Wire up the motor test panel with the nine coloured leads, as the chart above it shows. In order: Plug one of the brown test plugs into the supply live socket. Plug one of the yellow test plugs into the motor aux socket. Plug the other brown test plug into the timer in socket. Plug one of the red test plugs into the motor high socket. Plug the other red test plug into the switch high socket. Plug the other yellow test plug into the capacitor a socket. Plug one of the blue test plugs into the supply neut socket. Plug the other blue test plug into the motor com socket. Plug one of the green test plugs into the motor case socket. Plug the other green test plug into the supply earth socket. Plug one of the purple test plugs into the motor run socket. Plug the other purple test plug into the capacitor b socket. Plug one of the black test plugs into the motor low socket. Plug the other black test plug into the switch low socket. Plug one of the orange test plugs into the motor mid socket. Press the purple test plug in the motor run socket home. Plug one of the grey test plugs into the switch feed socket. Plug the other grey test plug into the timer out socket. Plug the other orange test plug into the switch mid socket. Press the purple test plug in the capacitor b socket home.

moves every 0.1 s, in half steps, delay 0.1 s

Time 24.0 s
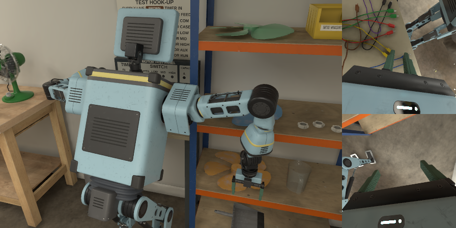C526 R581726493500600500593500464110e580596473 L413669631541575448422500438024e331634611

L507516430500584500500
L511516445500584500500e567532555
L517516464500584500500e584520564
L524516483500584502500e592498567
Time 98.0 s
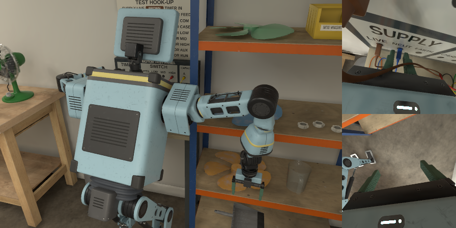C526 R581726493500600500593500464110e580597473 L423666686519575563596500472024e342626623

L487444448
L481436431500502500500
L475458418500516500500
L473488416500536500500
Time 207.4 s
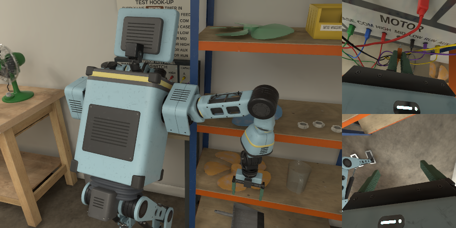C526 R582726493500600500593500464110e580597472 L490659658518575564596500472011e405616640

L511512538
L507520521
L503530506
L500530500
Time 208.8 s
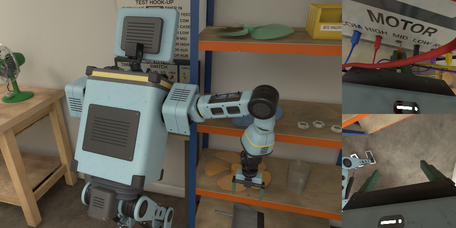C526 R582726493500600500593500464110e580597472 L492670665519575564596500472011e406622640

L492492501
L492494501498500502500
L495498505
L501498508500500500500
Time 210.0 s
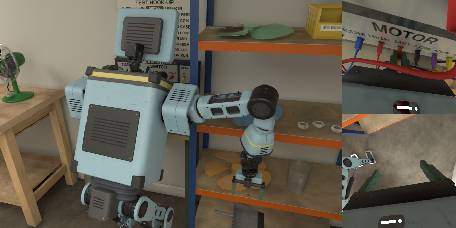C526 R581726492500600500593500464110e580597472 L491669668518576563596500472011e405621640

hold
hold
hold
L501502504
L500502498
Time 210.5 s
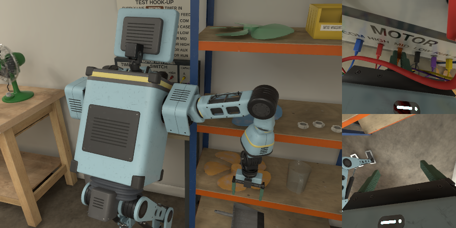C526 R581726492500600500593500464110e580597472 L492669669518575563596500472011e405621640

hold
L500500498
hold
hold
L500500498500500500513
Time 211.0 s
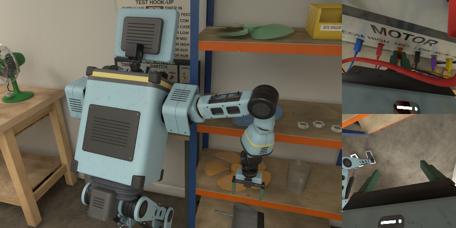C526 R582726493500600500593500464110e580597472 L492669669518575564596500472011e405621640

L500498498
L496484485
L490464468
L485444449e492466499
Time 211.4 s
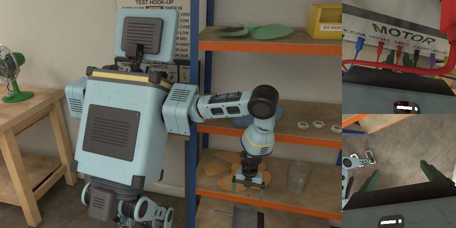C526 R582726493500600500593500464110e580597472 L491665665518575564596500472024e404620640

L485436433e494456497
L502462424e521474495
L528496423e547492492
L564520446e577508486
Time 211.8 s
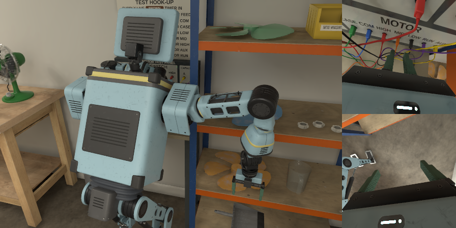C526 R581726493500600500593500464110e580597472 L493658648519575564596500472024e408614639

L590528474e594516478
L595534497e586518475
L587526514
L560514536
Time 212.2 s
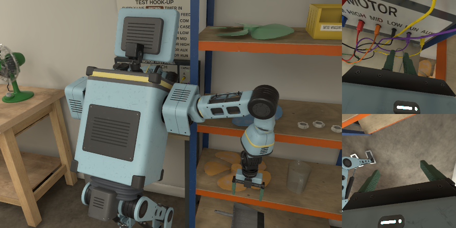C526 R582726493500600500593500464110e580597472 L512664649518575564596501472024e427617634

L533510553
L517512555
L513518542
L508520529
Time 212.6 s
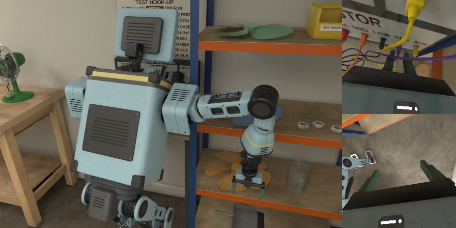C526 R581726493500600500593500464110e580597472 L516666658518575564596500472024e430620633

L505518521
L503512510
L499504504
hold
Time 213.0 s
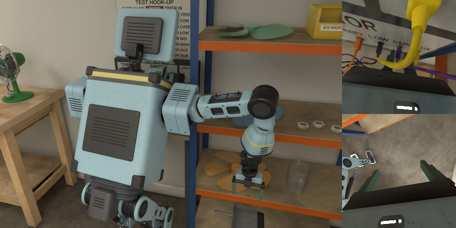C526 R582726493500600500593500464110e580597472 L516669661518575564596500472024e430622633

L500498500500500498476
hold
L500500500
hold
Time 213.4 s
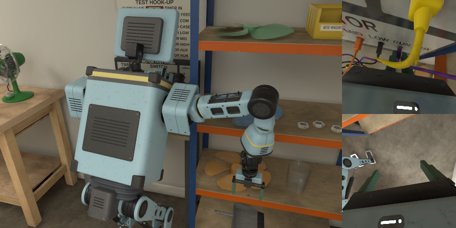C526 R582726493500600500593500464110e580597472 L516669661519575564596499472011e430622633

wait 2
L500502502
L501502506
L503502510
L504502513
L506502517502500500500
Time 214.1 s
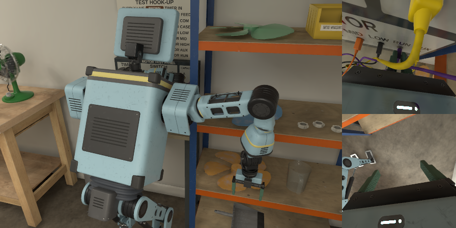C526 R581726492500600500593500464110e580597472 L517669661519575563596500472011e430622633

L506502519e502494498
hold
L504502517
hold
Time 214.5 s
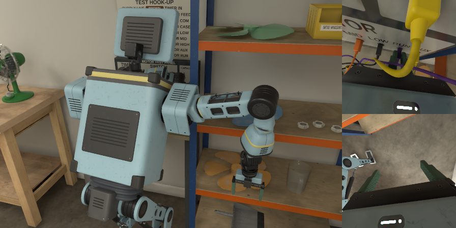C526 R581726492500600500593500464110e580597472 L517669662518575563596500472011e430621632

hold
hold
L506502517
L506502519
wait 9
L503502508
L500502502
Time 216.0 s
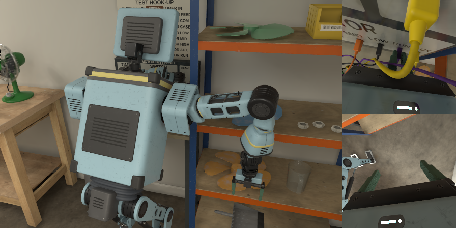C526 R581726492500600500593500464110e580597472 L517669662518575563596500472011e430621633

L500502500
hold
hold
hold
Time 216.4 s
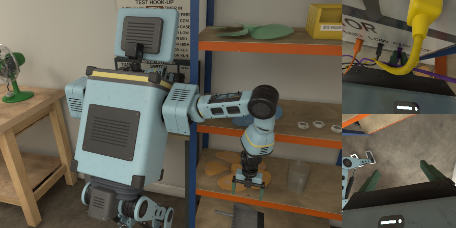C526 R582726493500600500593500464110e580597472 L517669662519574564596500472011e430622633

L500502498
hold
L499502496
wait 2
L500500498498500500513
L499498496
L494484483
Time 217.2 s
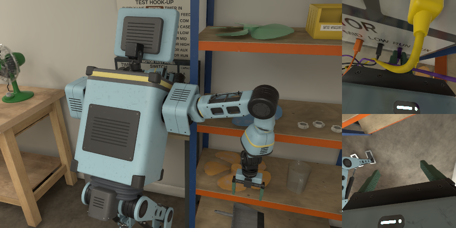C526 R581726493500600500593500464110e580597472 L517669661519574564596499472024e430622633

L490464466
L485444446
L479438429500504502500e492460501
L475460418500520502500e477466507
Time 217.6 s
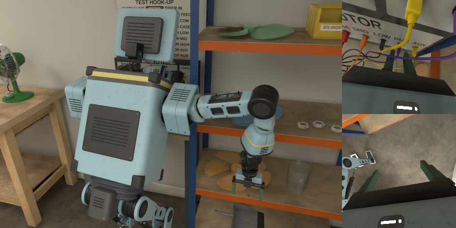C526 R582726493500600500593500464110e580597472 L513658650520574564596500471024e428616633

L473490416500538500500
L477512434498560500500
L482522453498576502500
L483524461500584502500e402518525
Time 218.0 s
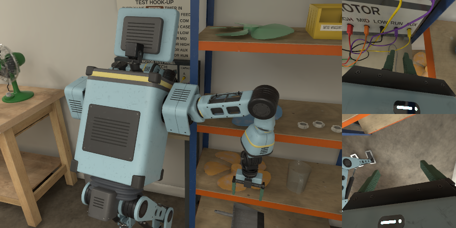C526 R582726493500600500593500464110e580597472 L509658637539575554581500441024e414616638

L485524462500586500500e405514517
L485522462498586500500
L485522464498582500500
L486520468498576498500e447498501
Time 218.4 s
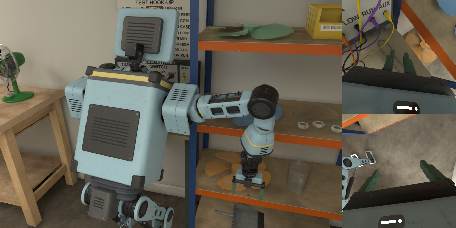C526 R581726493500600500593500464110e580597472 L505663629563575521531500405024e396619641

L488518472498568498500
L488516472500564500500
L488518472500564500500
L490516472500562500500e500562500
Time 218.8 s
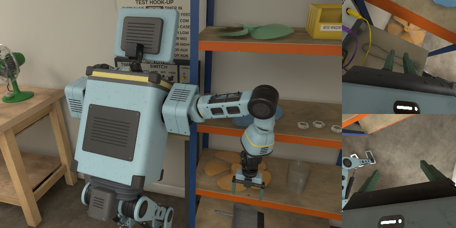C526 R581726493500600500593500464110e580597472 L502667621564575483475500403024e391621641

L485518464500568500500e512578498
L479522447500578500500e527562496
L475520434500584500500e539542495
L473522428500586500500e551528495
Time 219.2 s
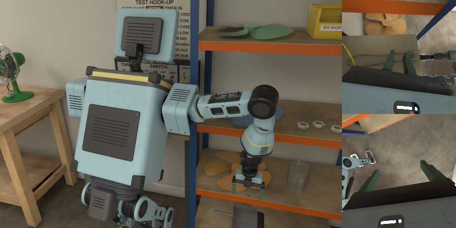C526 R581726493500600500593500464110e580597472 L499671613549575456433500426024e396634640

L476522436500586500500
L480522451500584500500
L486522472500582500500
L492522499500582500500e594492478
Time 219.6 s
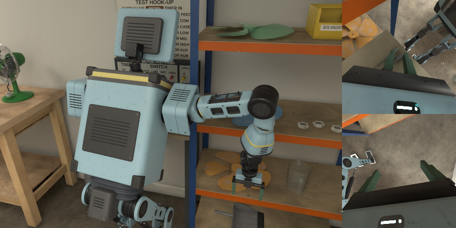C526 R581726493500600500593500464110e580597472 L494676600513575435402500480024e412639638

L497518510500568500500e584480479
L499512508500546500500
L496508501500528500500
L498504500502514500500
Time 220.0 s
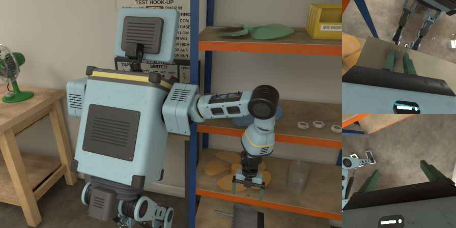C526 R582726493500600500593500464110e580597472 L493679601484574435403500524024e425637634

hold
L500500500
hold
hold
hold
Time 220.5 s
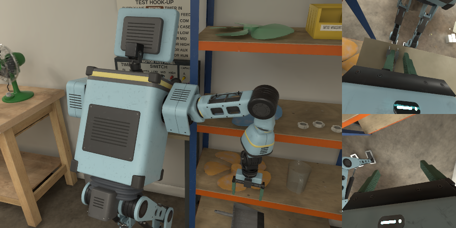C526 R581726493500600500593500464110e580597472 L493679601482575436404499527024e426637633

L499520496
L497540494498500498500
L497556492
L497560492e497526496
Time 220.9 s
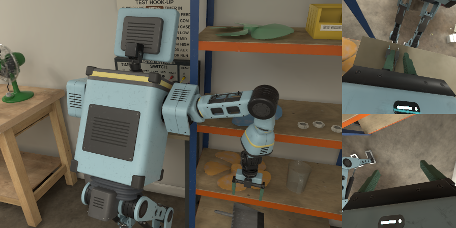C526 R582726493500600500593500464110e580597472 L492686600482574436404501527024e425641633

L497550492
L499532496
L500516498
hold
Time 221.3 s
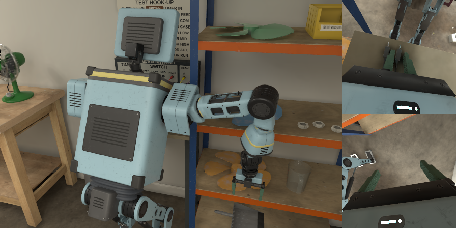C526 R581726493500600500593500464110e580597472 L492694599482574436404501527024e425645632

hold
L500502498500498500476
hold
L500502500
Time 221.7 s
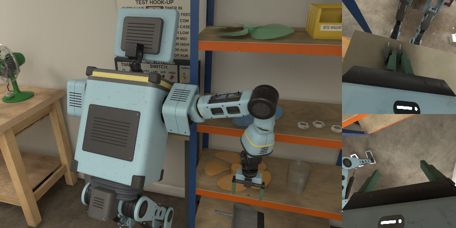C526 R581726493500600500593500464110e580597472 L492694599483574435404501526011e425645632

hold
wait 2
L498482488
L493458477
L489426476500494500500e480466515
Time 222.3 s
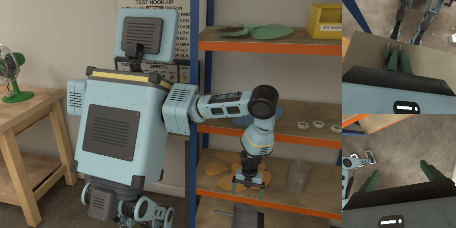C526 R582726493500600500593500464110e580597472 L491691597483574435404501526011e424643633

L484406484500482500500e463456523
L474414515500456500500e419462531
L464436546498428500500e374474534
L461450565496414499500e353478525
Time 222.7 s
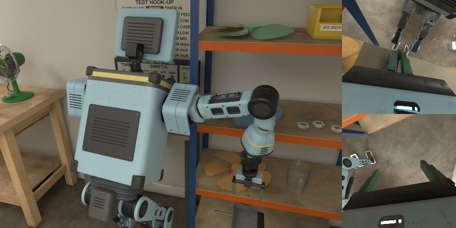C526 R582726493500600500593500464110e580597472 L486673599504575434400501495011e407635639

L460458569498412500500e356478509
L463460568500412500500e361474495
L463460568500412500500e371468485
L461460567498414502500e380464476
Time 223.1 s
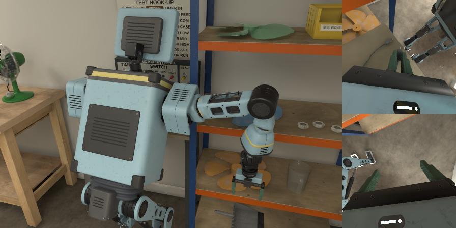C526 R582726493500600500593500464110e580597472 L478664614544575450425501434011e377629639

L460460569498414500500e393460469
L461460567500412500500
L461460567500412500500
L461460565500414502500
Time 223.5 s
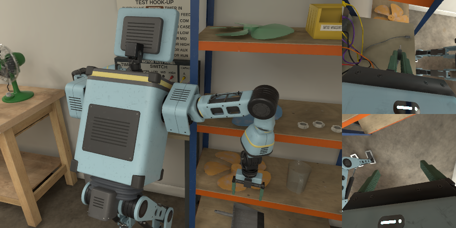C526 R581726493500600500593500464110e580597472 L469655629566574488480501402011e356621632

L461462565498416502500
L463462568500414500500
L461462567500412500500e495466493
L461460567500412500500e514460502
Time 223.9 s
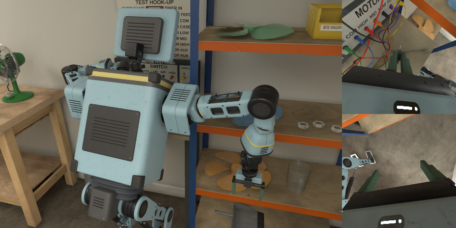C526 R581726493500600500593500464110e580597472 L461648641563574524535500406011e351614628

L460460569500412500500e531460510
L460460571500410502500
L464462574500414502500
L479480580500434500500
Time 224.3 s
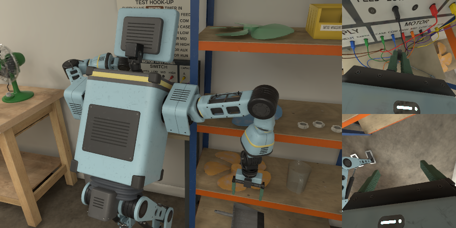C526 R581726493500600500593500464110e580597472 L452638658531574560589500454011e359606631

L497496584500460500500e544490516
L507508572500480502500
L509508550
L509508525
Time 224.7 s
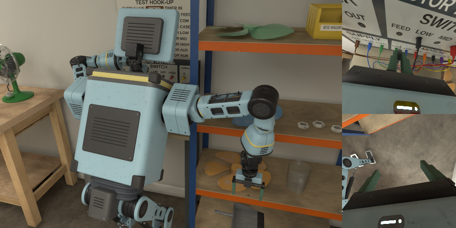C526 R582726493500600500593500464110e580597472 L452638672519574564596500472011e366606634

L505504511
hold
hold
L500500500
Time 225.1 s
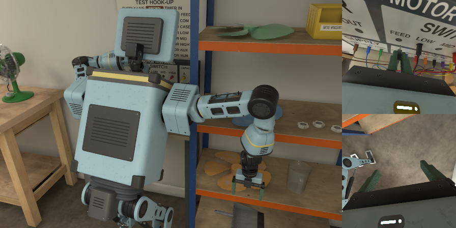C526 R581726493500600500593500464110e580597472 L453638675519574565596500472011e366606635

hold
hold
hold
hold
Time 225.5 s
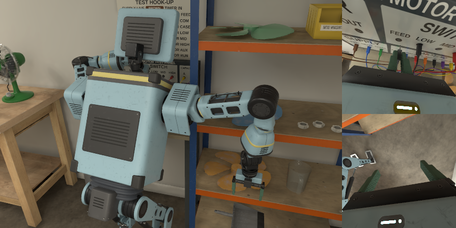C526 R582726493500600500593500464110e580597472 L453638675519574564596500472011e366606635

hold
hold
hold
hold
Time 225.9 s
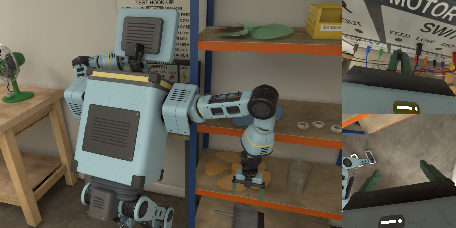C526 R582726493500600500593500464110e580597472 L453638675519574564596500472011e366606635

L500498502
L497496504
L496494503
L494494503
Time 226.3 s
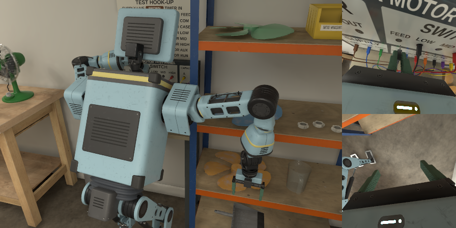C526 R582726493500600500593500464110e580597472 L453638675519574564596500472011e366606634

L494494503
L494494503
L497494506
L499498508
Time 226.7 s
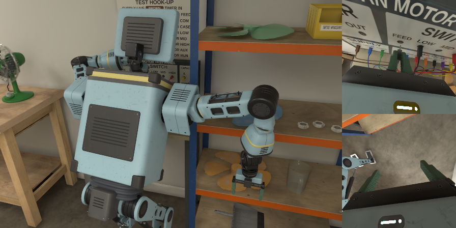C526 R582726493500600500593500464110e580597472 L451637676519574564596500472011e365606634

L503500510
L503500510
L503500510
L503500510
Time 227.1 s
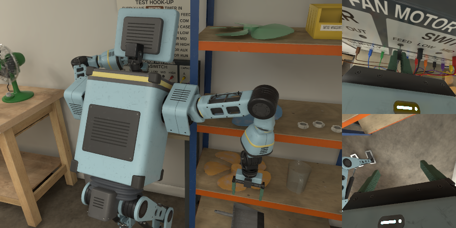C526 R582726493500600500593500464110e580597472 L452636678519574564596500472011e366606634

L505500511
L504498513
L504498515
L504498513
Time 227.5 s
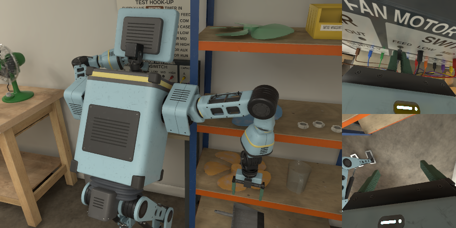C526 R581726492500600500593500464110e580597472 L452637680518575564596501472011e367606635

L506498515
L506500519
L506500519502500498500
hold
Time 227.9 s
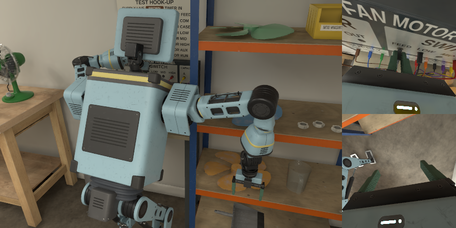C526 R581726492500600500593500464110e580597472 L453636681518575563596500472011e367606635

hold
L501500504
L500500498
hold
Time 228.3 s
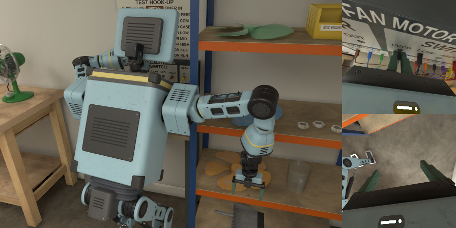C526 R582726493500600500593500464110e580597472 L453637681518575564596500472011e367607635

L500498498
hold
hold
L500498498500500500513
L501496496
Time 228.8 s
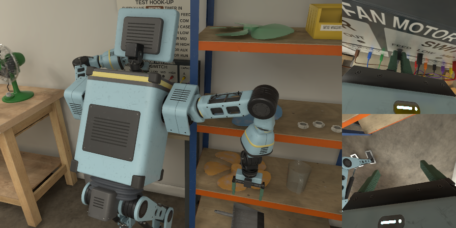C526 R582726493500600500593500464110e580597472 L453636681519575564596500472021e367607635

L496482485e497486496
L492466469e489476490
L485446448e484468486
L481438429500502500500
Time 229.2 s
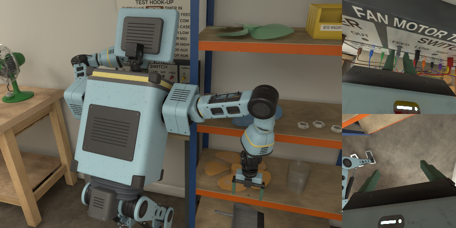C526 R581726493500600500593500464110e580597472 L451630674519574564596500472024e365602633

L487464414500512500500
L503506406498528500500
L528540413498548500500
L549560424500566500500e476532497
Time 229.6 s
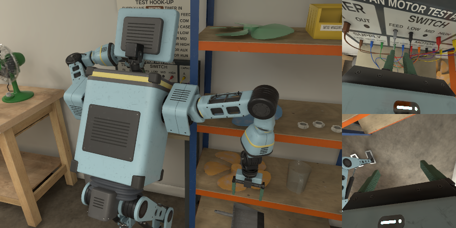C526 R581726493500600500593500464110e580597472 L453630653535574557585500447024e359602631

L560568429500576500500
L562568430498578500500
L562570428498578500500
L562570428498578500500
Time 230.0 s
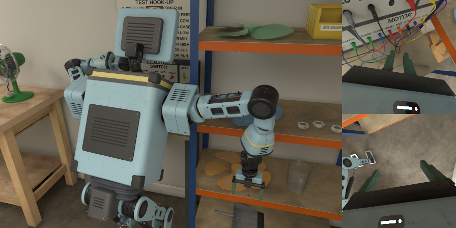C526 R581726493500600500593500464110e580597472 L466644638560575529543500410024e357611632

L562568428500578498500e520540515
L562568428500578498500e534534519
L560570427498578500500
L560570429498578500500
